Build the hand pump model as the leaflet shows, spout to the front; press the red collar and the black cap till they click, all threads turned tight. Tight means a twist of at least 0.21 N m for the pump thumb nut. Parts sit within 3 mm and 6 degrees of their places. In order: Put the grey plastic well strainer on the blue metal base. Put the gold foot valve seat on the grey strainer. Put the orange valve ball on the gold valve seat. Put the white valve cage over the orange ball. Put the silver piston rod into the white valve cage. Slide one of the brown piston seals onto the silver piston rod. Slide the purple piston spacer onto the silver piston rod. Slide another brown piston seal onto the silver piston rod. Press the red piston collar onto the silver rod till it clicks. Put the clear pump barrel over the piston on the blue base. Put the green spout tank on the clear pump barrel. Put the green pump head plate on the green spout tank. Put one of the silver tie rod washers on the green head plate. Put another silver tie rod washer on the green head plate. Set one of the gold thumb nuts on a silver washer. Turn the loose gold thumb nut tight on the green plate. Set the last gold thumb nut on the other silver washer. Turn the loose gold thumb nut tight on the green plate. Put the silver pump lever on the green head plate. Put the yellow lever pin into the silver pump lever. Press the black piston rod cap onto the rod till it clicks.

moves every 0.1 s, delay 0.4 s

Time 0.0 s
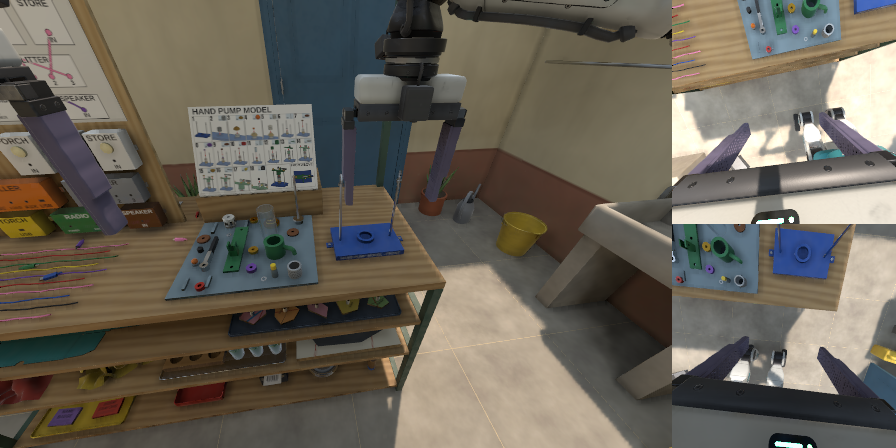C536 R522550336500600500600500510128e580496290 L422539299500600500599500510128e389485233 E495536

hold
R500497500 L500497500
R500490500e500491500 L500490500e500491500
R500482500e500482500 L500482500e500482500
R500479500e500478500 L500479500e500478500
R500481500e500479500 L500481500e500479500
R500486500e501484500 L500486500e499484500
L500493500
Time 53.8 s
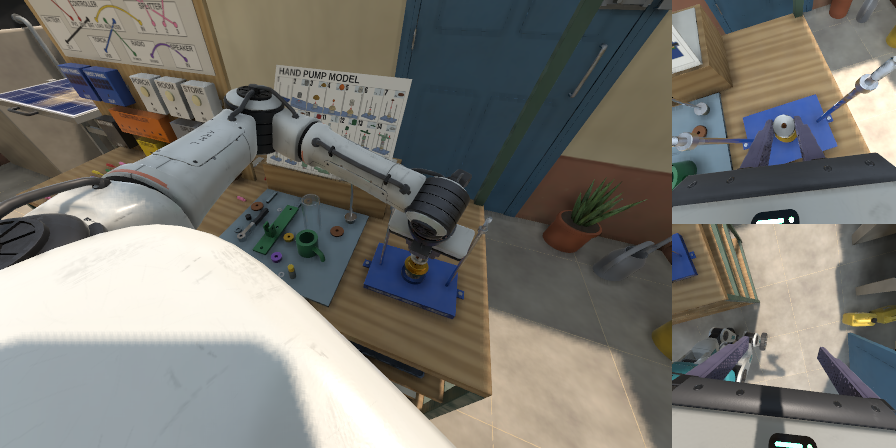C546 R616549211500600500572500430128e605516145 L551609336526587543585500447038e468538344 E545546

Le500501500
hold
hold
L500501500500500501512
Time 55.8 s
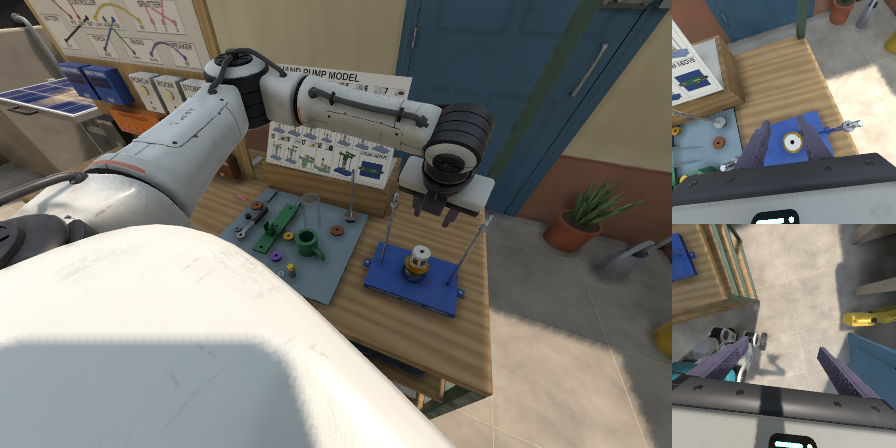C546 R616548211500600500572500430128e605515145 L552588347526587543585501447050e466528344 E545546

L454516523500500500500e450507494
L455523520
L457528522
L460530524
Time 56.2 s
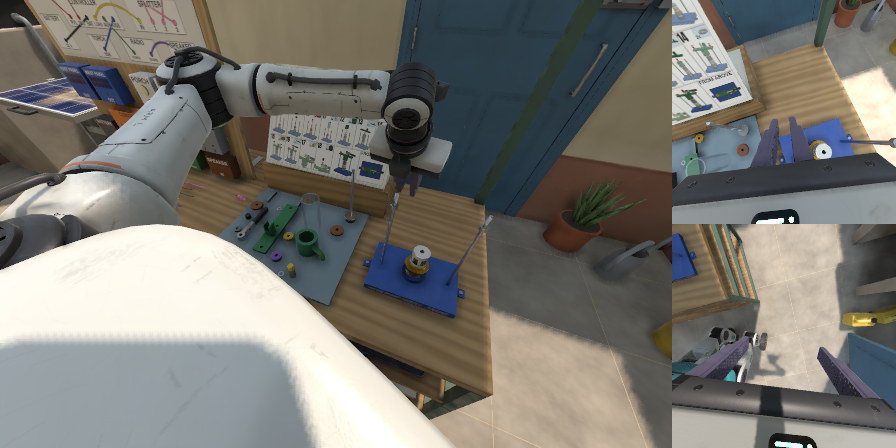C546 R616548211500600500572500430128e605515145 L539585363526587542585500447020e450528345 E545546

L465532525
L470533525
L481530521
L492523515
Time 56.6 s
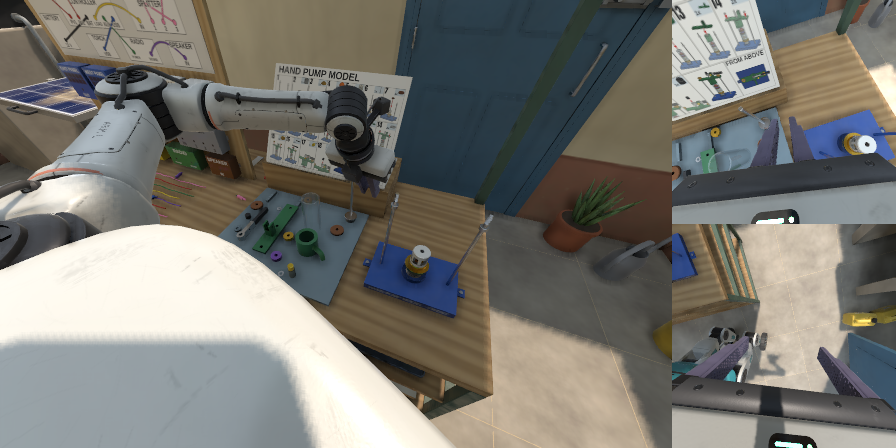C546 R616548211500600500572500430128e605515145 L520595373526587542585500447020e429532341 E545546

L499514509
L501507504
L501503501
hold
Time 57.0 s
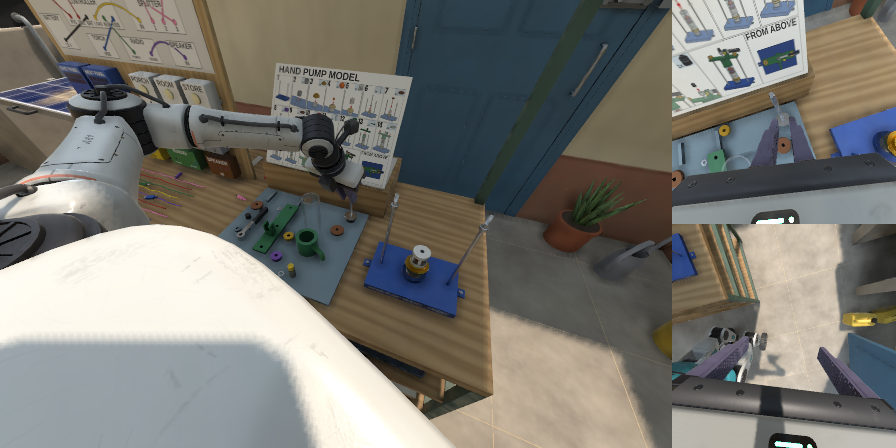C546 R616548211500600500572500430128e605515145 L509608382526587542585500447020e419537337 E545546

L500501500
hold
hold
hold
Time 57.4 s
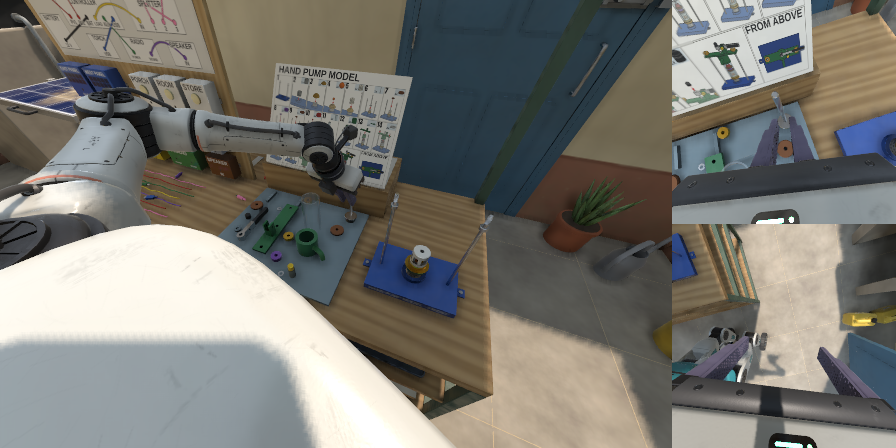C546 R616548211500600500572500430128e605515145 L509611384526587542585500447020e420538338 E545546

L503508504
L506517509e510500505
L506520510
L506516509
L504513506
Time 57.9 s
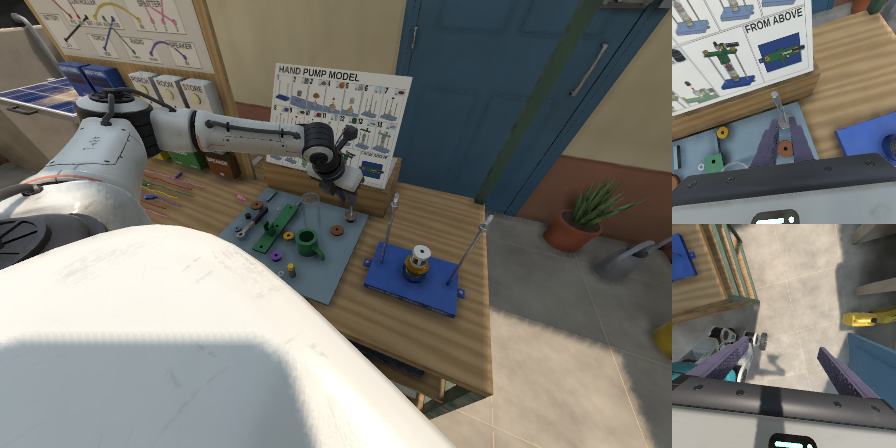C546 R616548211500600500572500430128e605515145 L509611384526587542585500447020e420538338 E545546

L502508504
L501504502
hold
hold
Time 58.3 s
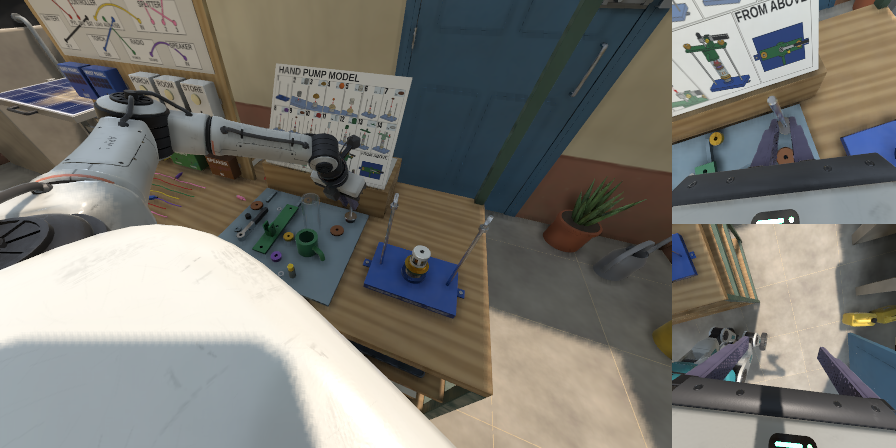C546 R616548211500600500572500430128e605515145 L511619388526587542585500447020e424539340 E545546

L500500500500501500480
hold
hold
hold
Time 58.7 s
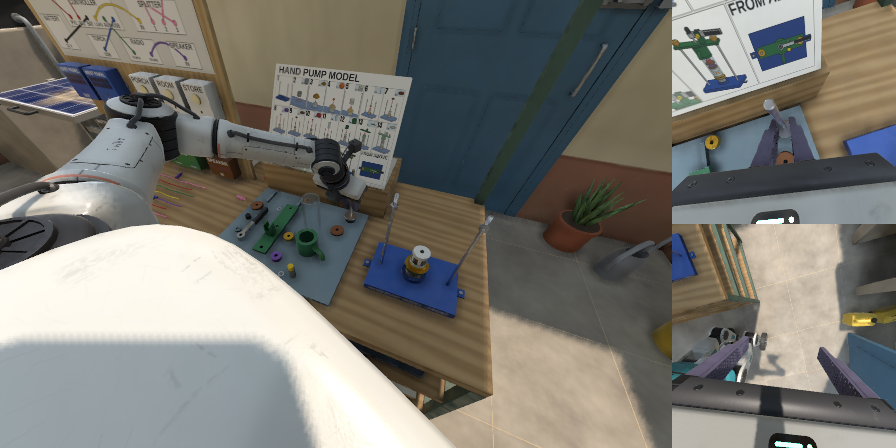C546 R616548211500600500572500430128e605515145 L512621389526587542585500447020e426540340 E545546

hold
hold
L500498499
L500491499
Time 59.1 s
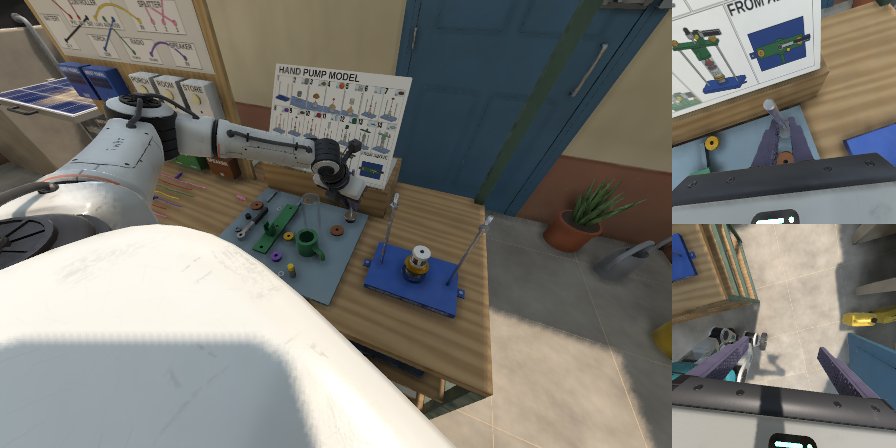C546 R616548211500600500572500430128e605515145 L512622389526587542584500446009e426540340 E545546

L501481499
L506472495
L512467489
L520464482500499500500
L525464476
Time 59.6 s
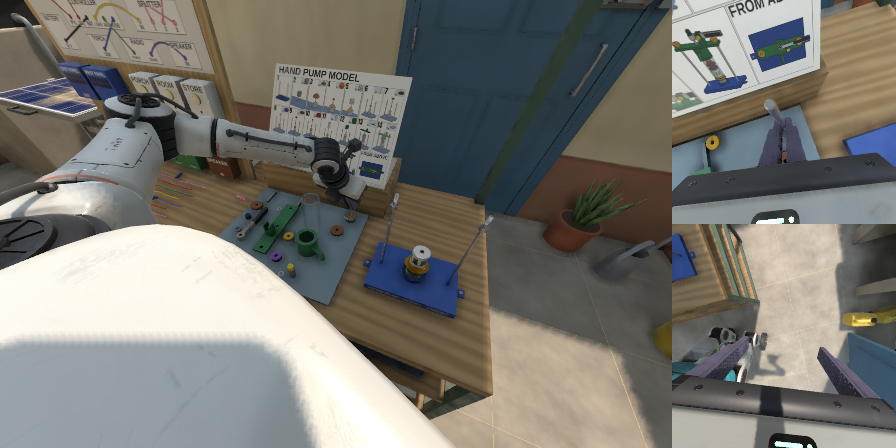C546 R616548211500600500572500430128e605515145 L512620388526587542584500446007e425540340 E545546

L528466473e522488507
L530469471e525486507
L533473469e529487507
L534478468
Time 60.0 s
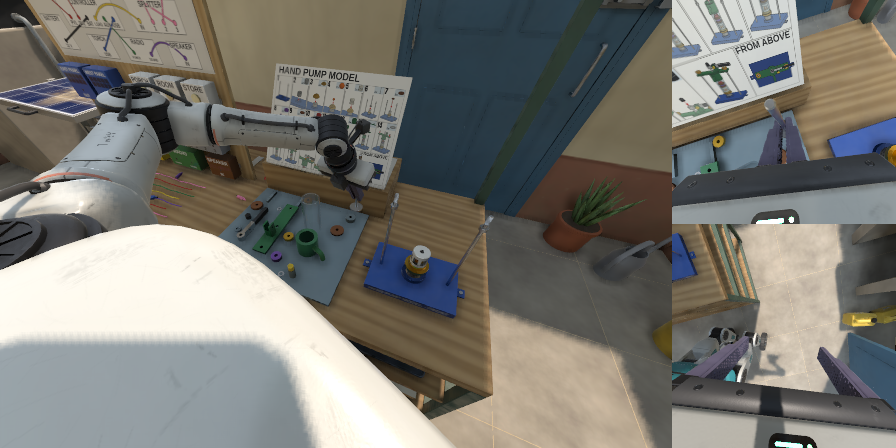C546 R616548211500600500572500430128e605515145 L516609385526587542585500447007e426537340 E545546

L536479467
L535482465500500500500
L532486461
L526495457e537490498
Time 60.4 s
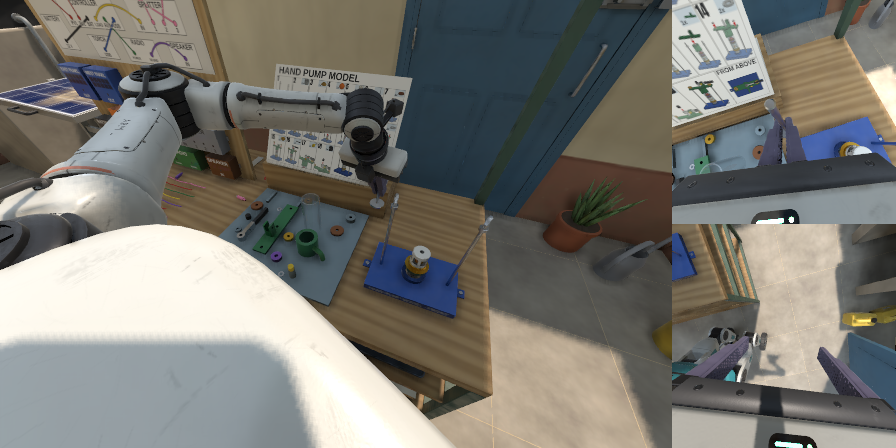C546 R616548211500600500572500430128e605515145 L530593372526587542585500447007e437531344 E545546

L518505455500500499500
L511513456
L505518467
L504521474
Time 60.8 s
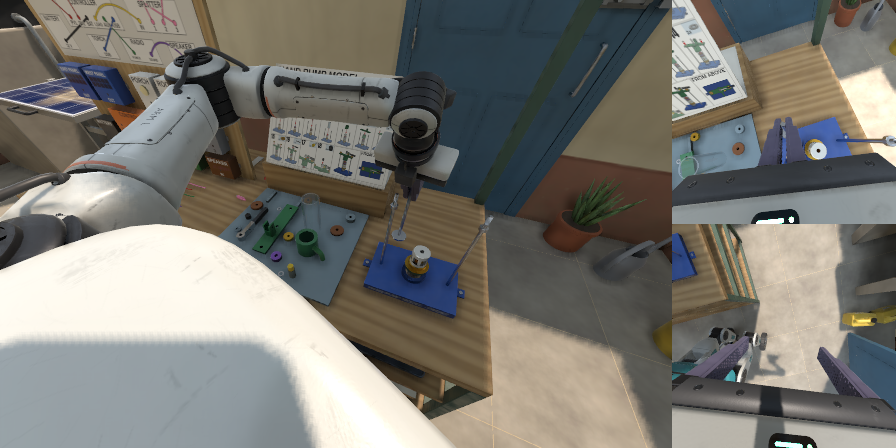C546 R616548211500600500572500430128e605515145 L545586356526587543585501447007e455528345 E545546

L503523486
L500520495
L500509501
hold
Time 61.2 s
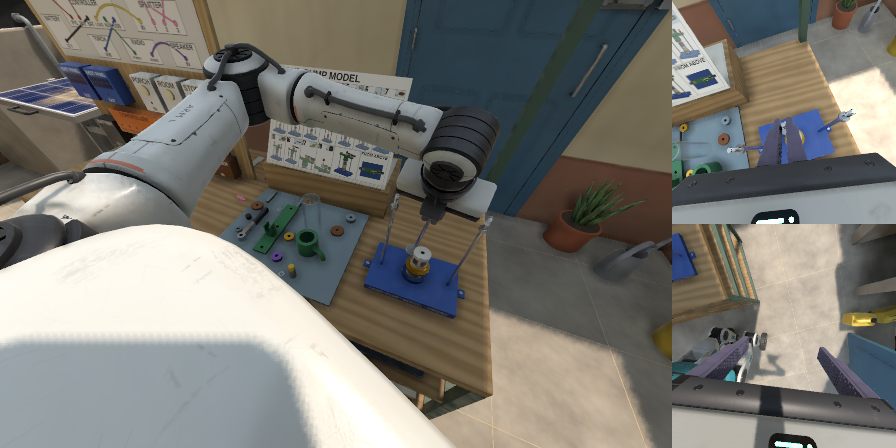C546 R616548211500600500572500430128e605515145 L551588340525585547586503449009e468527344 E545546

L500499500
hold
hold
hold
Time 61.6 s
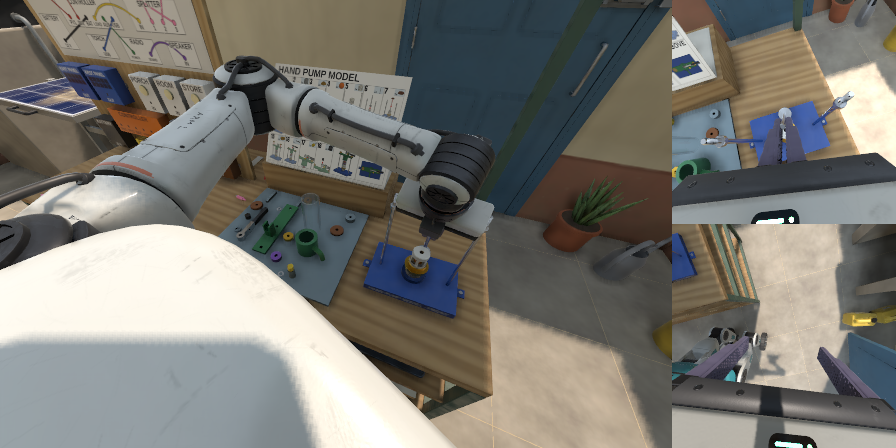C546 R616548211500600500572500430128e605515145 L551594336526586543585500448007e468530344 E545546

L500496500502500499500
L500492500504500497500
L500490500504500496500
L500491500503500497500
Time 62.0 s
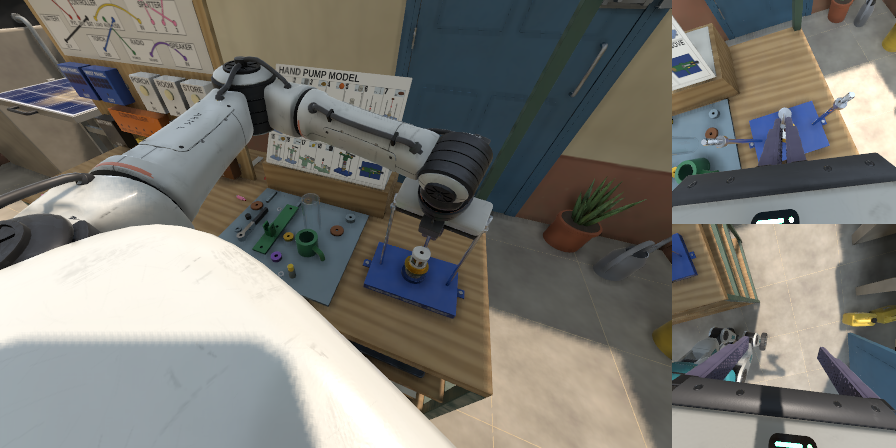C546 R616548211500600500572500430128e605515145 L551594336526587542585500448007e468530344 E545546

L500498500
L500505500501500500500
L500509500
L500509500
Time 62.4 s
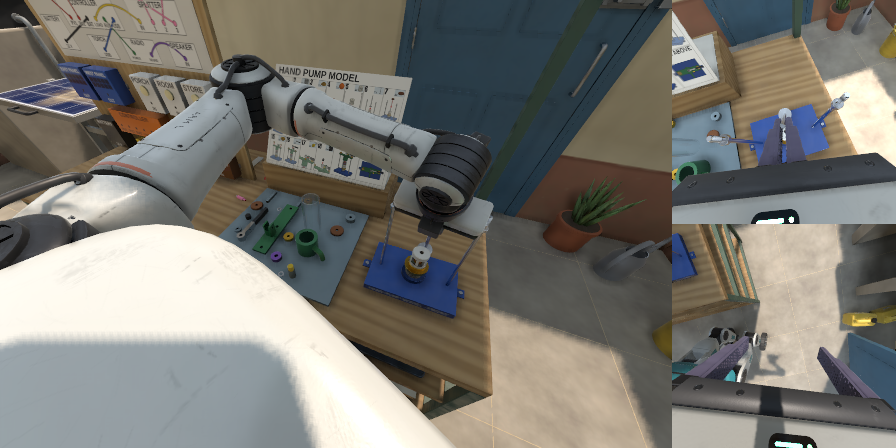C546 R616548211500600500572500430128e605515145 L551592336529584546585499448007e467529344 E545546

hold
hold
hold
L501495503
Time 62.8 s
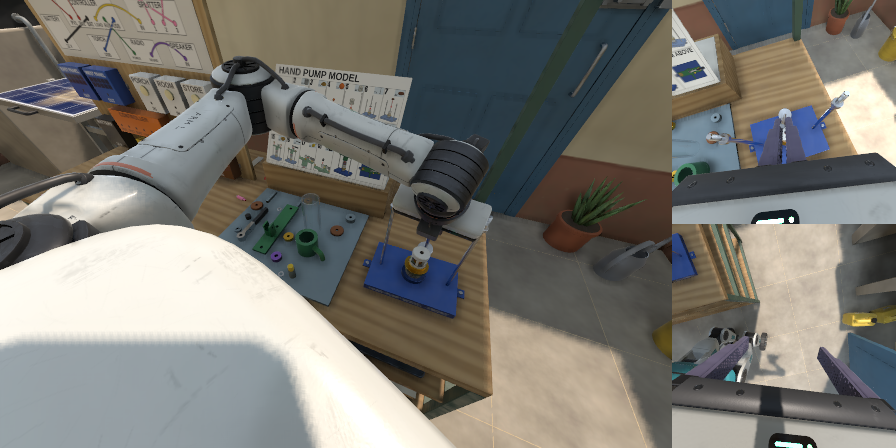C546 R616548211500600500572500430128e605515145 L551593336530583547585499447007e467530344 E545546

L503490507
L504481509497500502500e498487499
L505474510495500504500
L505467509492500505500
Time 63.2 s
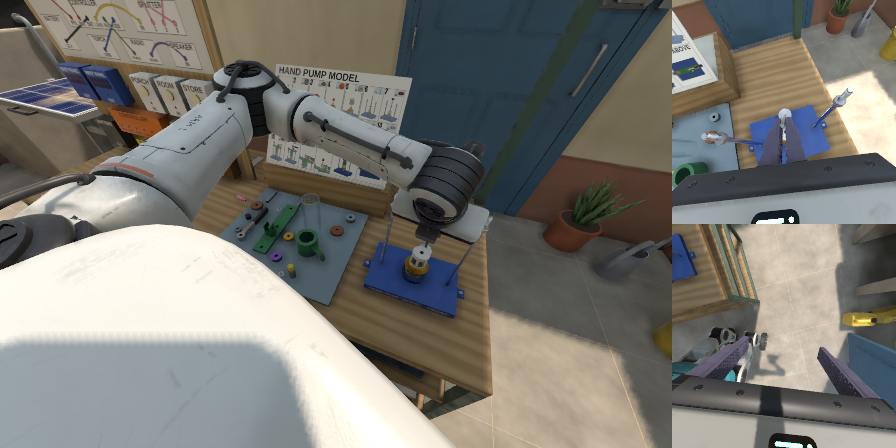C546 R616548211500600500572500430128e605515145 L551594336530583547585499447007e467531344 E545546

L505465507490500506500
L501467503489500508500
L498473496487500508500
L495483490487500508500
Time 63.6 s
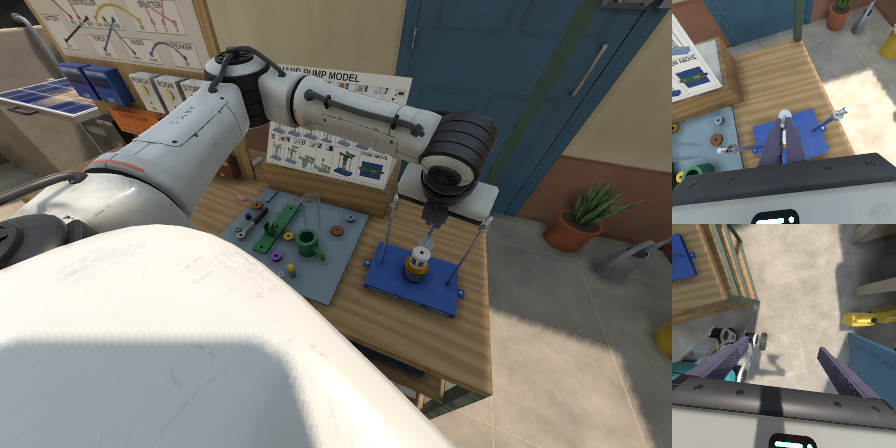C546 R616548211500600500572500430128e605515145 L552587340527586544585500448007e467526344 E545546

L493493486489500507500
L494504488494500505500
L496509492497500502500
L498508496e499500500
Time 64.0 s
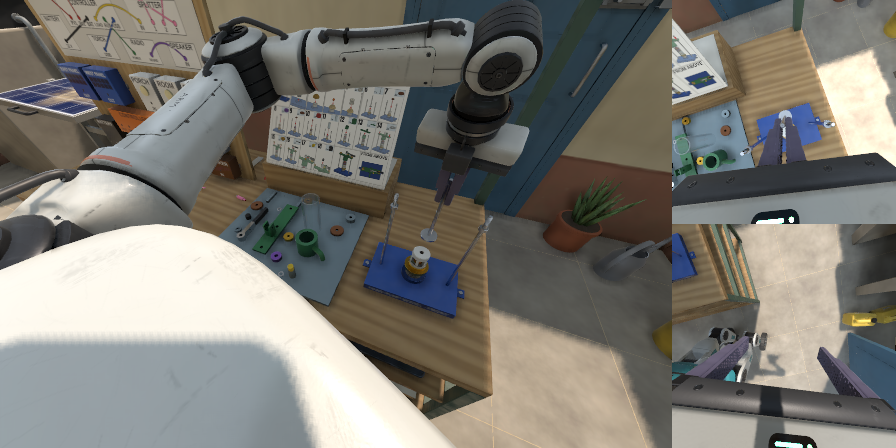C546 R616548211500600500572500430128e605515145 L553573341517595527585500448007e470520342 E545546

L499503499
hold
hold
L499499498501500499500
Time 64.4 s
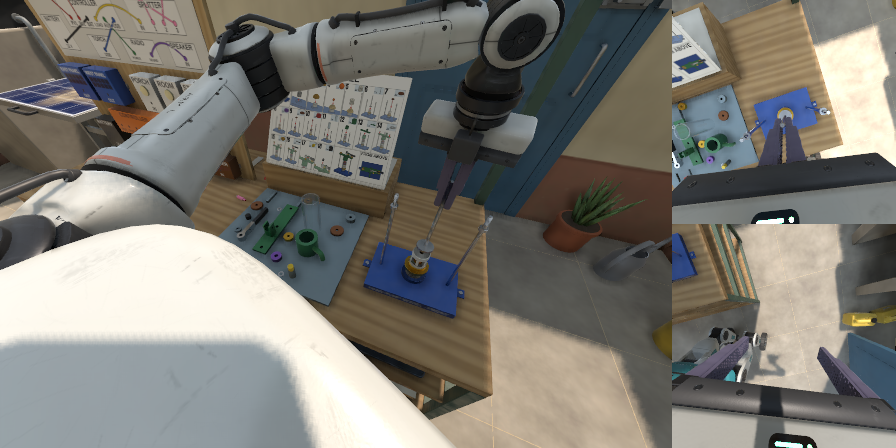C546 R616548211500600500572500430128e605515145 L551574336510598516585500447007e472521342 E545546

L498500497503500499500
L497500496504500498500
L497501496503500498500
L498503498
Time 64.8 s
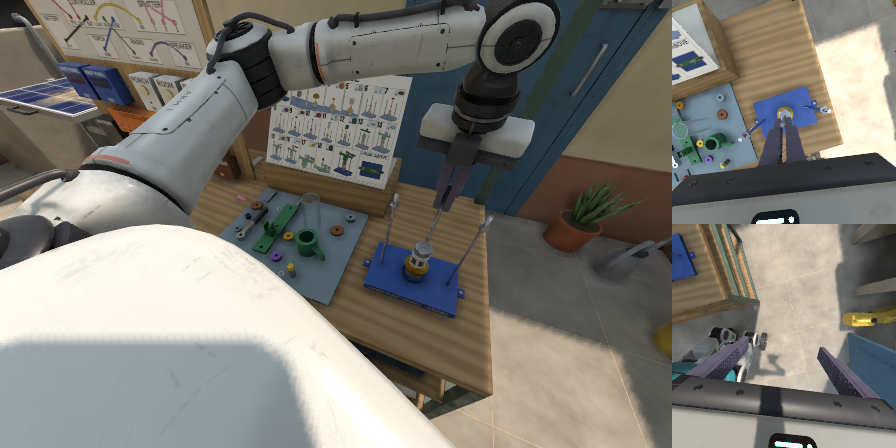C546 R616548211500600500572500430128e605515145 L551574336510598516585499447007e471520342 E545546

L499505500
L500506500
L500504500
L500502500
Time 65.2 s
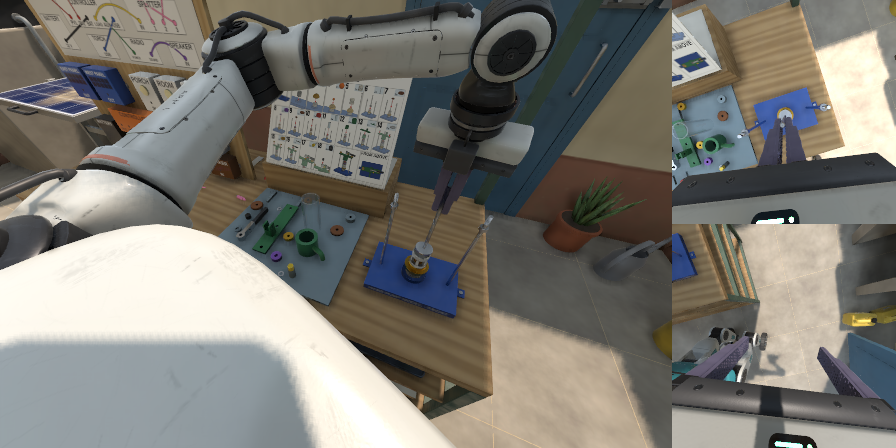C546 R616548211500600500572500430128e605515145 L550574334513597520585500447007e470520342 E545546

hold
hold
hold
L500500500500500500513
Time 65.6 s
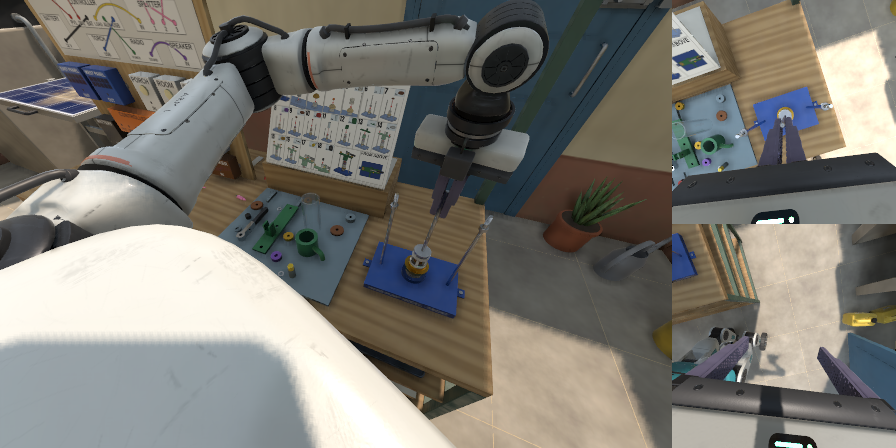C546 R616548211500600500572500430128e605515145 L549576334513597520585500447007e470521342 E545546

hold
hold
hold
L500495500
L500486500
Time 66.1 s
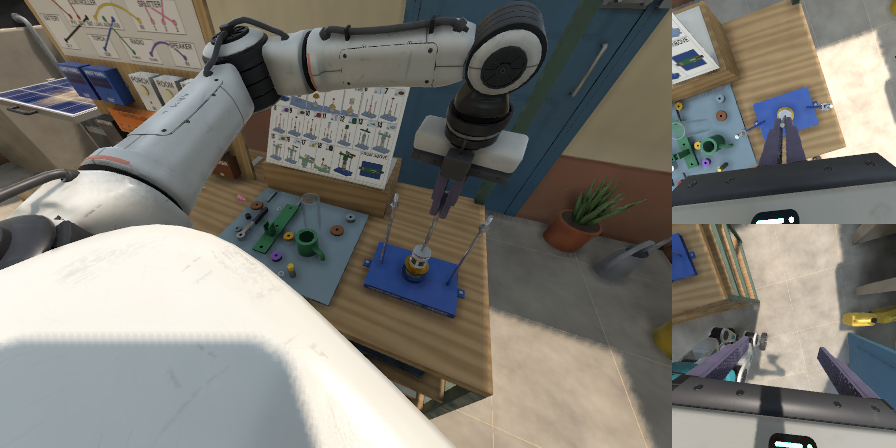C546 R616548211500600500572500430128e605515145 L549577334513597520585500447010e470521343 E545546

L500477500
L500471500
L497470503501499500500
L490473509501498500500
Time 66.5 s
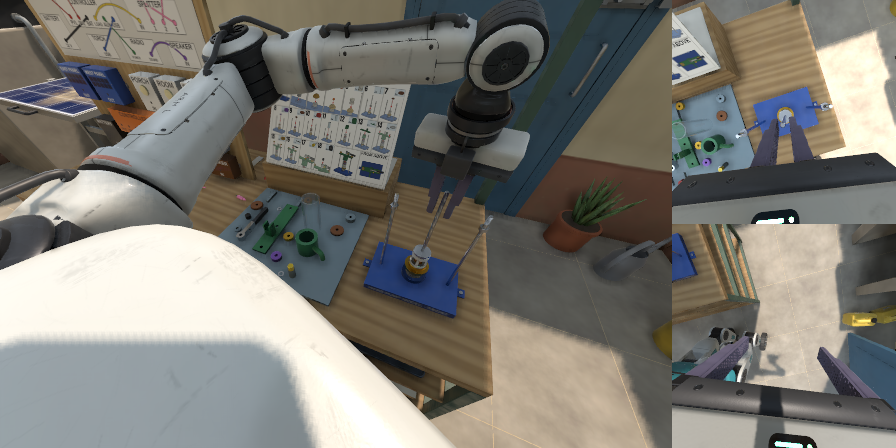C546 R616548211500600500572500430128e605515145 L549575334513597520585500447020e470521342 E545546

L480482519502495500500e483491501
L470496530503490500500e471498504
L466512534505487499535
L468525533505486499500
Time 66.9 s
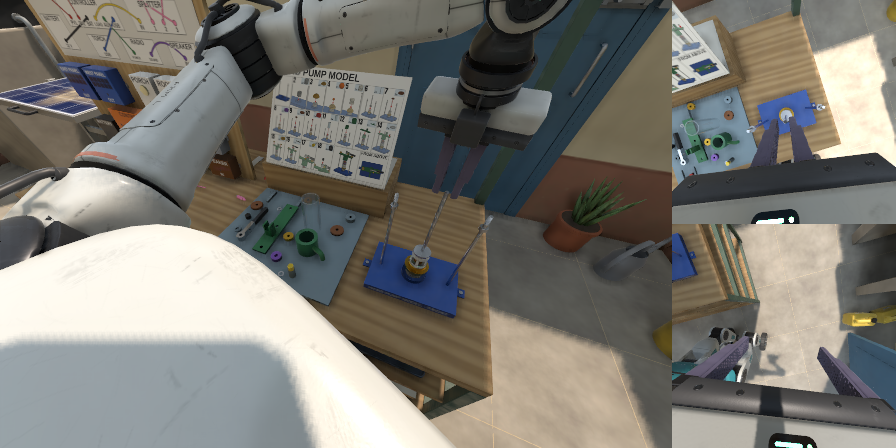C546 R616548211500600500572500430128e605515145 L548563335513597521586500448020e470516341 E545546

L470533530505486500500
L471536528506485500500
L471537526506485499500
L470536525505486499500
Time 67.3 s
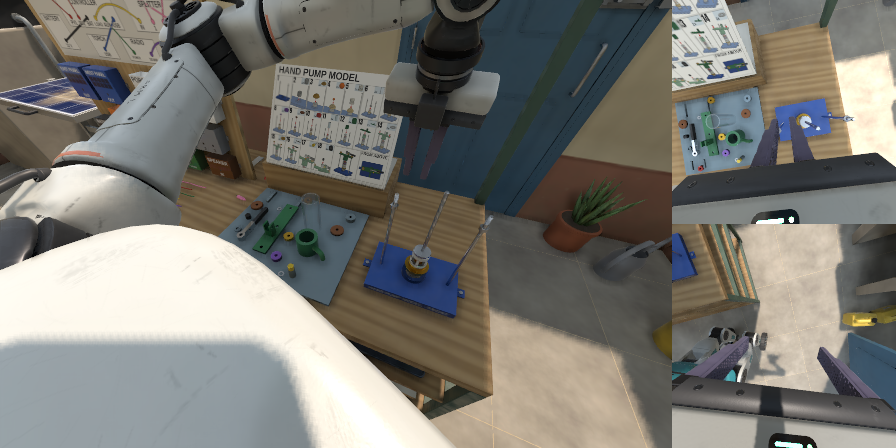C546 R616548211500600500572500430128e605515145 L536564347510595528592501462020e459515343 E545546

L468535524505486499500e476513499
L468536523506485500500
L470538520506485499500
L473543515505486499500
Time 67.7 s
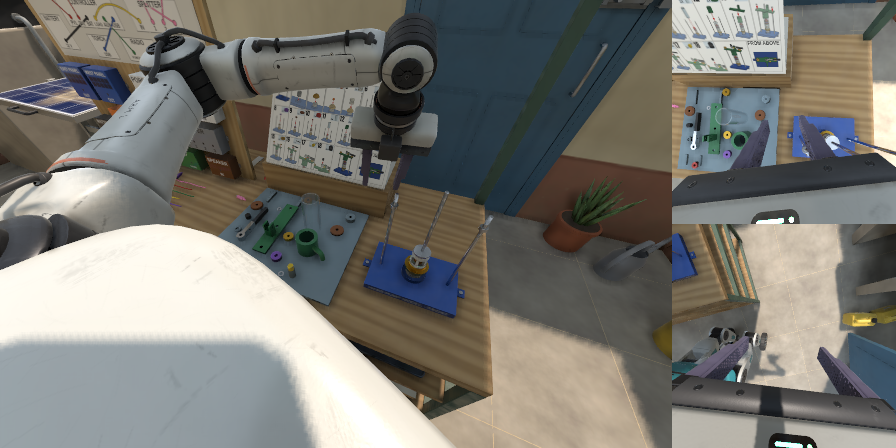C546 R616548211500600500572500430128e605515145 L523579359504593537599502483055e447524344 E545546

L478546509505487499500
L483548505505487500500
L488548503504490500500e505514502
Re499498500 L492547502
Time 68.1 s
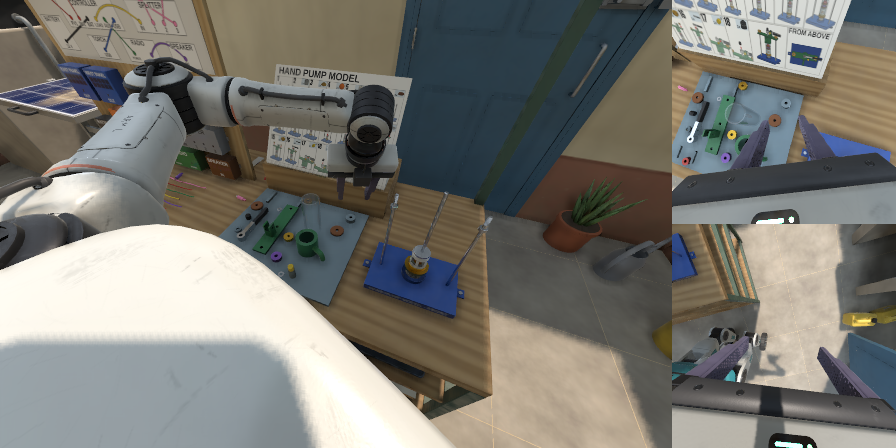C546 R616549211500600500572500430128e605515145 L509596369496589545600502506055e438531344 E545546

L494539503
L496528506500500499500
L498518507
L499509506
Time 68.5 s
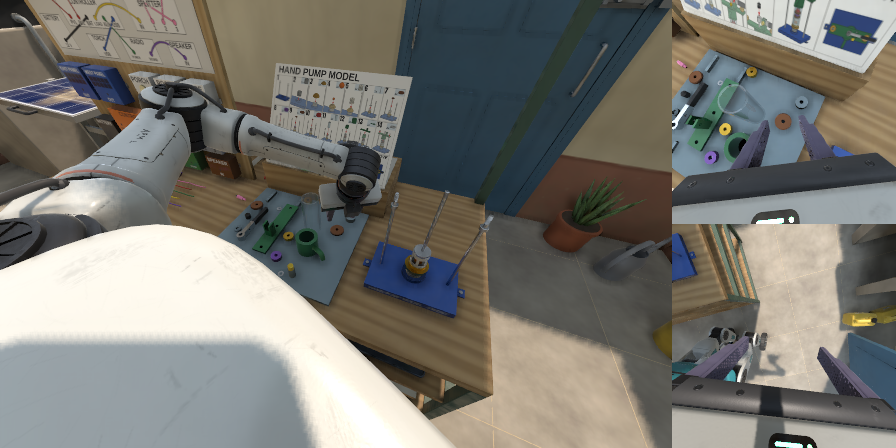C546 R616548211500600500572500430128e605515145 L502616371488586549598501522055e438537344 E545546

L499505503
hold
hold
hold
